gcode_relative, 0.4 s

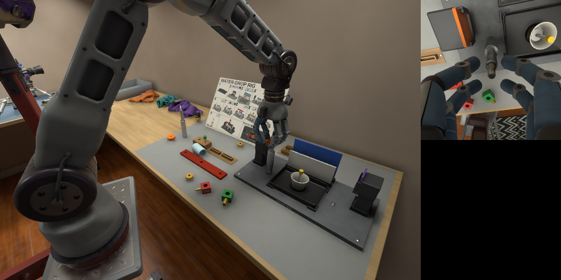R 875 55 936, 1 0 -100, 24 -97 0, 27, tips 18 -21 147, 18 22 147, -18 21 147, -18 -21 147. Base. Camera 489 -401 1291, 30 80 -52, 92 -38 -6

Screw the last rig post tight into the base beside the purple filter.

G91 G1 X-2.3 Y3.9 Z70.0 A0.0 B0.4 C0.5 S26.6
